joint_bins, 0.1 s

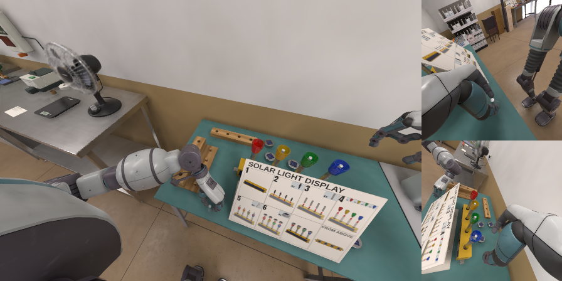R joints 93 81 -68 111 111 -67 -35, 582 -384 364, 0 0 -100, 48 88 0, 37, tips 21 19 153, 21 97 154, 9 55 92. L joints 32 49 -44 129 77 -76 -40, 338 96 42, -17 2 -98, 14 99 -1, 9, tips 21 -37 153, 24 -78 155, 8 -55 93. Torso joints 520. Base. Camera 159 28 691, 62 23 -75, 35 -94 0

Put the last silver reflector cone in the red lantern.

128 128 128 128 128 128 128 78 128 128 128 128 128 128 128 128 128 128 128 128 128 128 128 128 8 128 128 128 128 130 128 128 128 128 128 128 128 128
